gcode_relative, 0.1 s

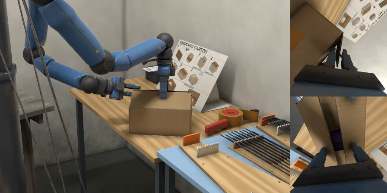R 550 45 168, 0 0 -100, 30 96 0, 81. L 444 123 151, 96 15 -25, 15 48 87, 22. Base. Camera 147 -1778 821, 16 93 -34, 98 -17 0

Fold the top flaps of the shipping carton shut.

T1 G91 G1 X0.0 Y0.0 Z0.0 A0.0 B0.0 C0.0 S80.0
T2 G91 G1 X-1.1 Y-0.2 Z0.0
